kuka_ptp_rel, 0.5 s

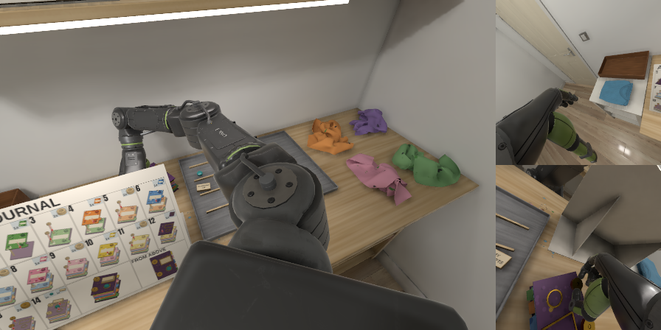R joints 71 51 -82 42 115 -95 -123, 475 -440 69, 2 -6 -100, -38 92 -7, 11, tips 17 29 107, 18 65 109, 6 45 69, -10 42 62, -22 40 56. L joints 126 44 -82 88 89 -98 44, 498 222 523, 0 0 -100, -100 0 0, 96, tips 15 12 123, 21 -106 124, 4 -106 125, -13 -107 122, -28 -104 102. Torso joints 451. Base. Head -75 45. Camera 45 -79 623, 18 -69 -70, -97 -26 0

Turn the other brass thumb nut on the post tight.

R: GRIP(10.4)
R: SET_thumb({thumb_x -14.8, thumb_y 2.9, thumb_z 0.3})
R: SET_index({index_x 14.1, index_y -3.8, index_z 0.3})
